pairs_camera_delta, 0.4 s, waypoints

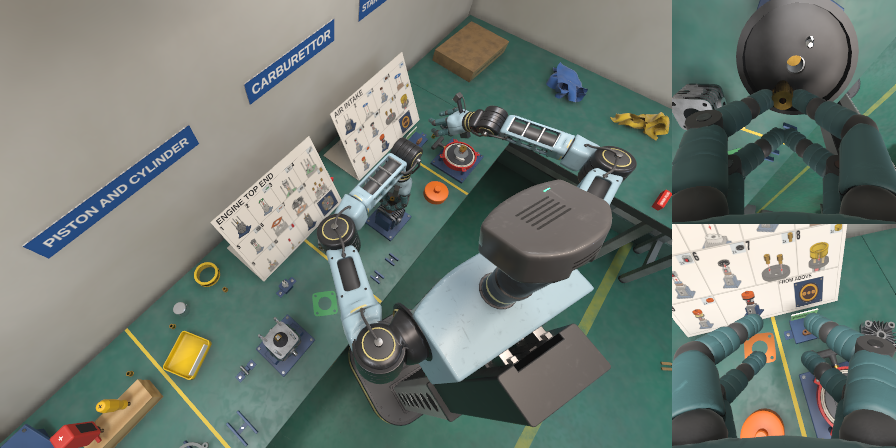R 353 -349 1166, -43 -25 87, 82 -51 26, 32, tips 19 -24 131, 19 24 131, -19 24 131, -19 -24 131. L 180 -68 1095, -4 55 84, 97 22 -10, 11, tips 19 12 130, 19 -15 131, -19 -6 129, -19 6 129. Base. Camera 1144, 0 -44 -90

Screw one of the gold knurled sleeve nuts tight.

R: position x=+0 y=+0 z=+0 grip=+1 thumb thumb_x=+0 thumb_y=+0 thumb_z=+0 index index_x=+0 index_y=+1 index_z=+0 middle middle_x=+0 middle_y=+0 middle_z=+0 ring ring_x=+0 ring_y=+0 ring_z=+0 | L: position x=+0 y=+0 z=+1 rotation rx=+0.0 ry=+0.1 rz=+0.1 grip=+21 thumb thumb_x=+0 thumb_y=+12 thumb_z=+1 index index_x=+0 index_y=-9 index_z=+0 middle middle_x=+0 middle_y=-17 middle_z=+2 ring ring_x=+0 ring_y=+16 ring_z=+1 | base forward=+0 left=+0 turn_left=+0.0
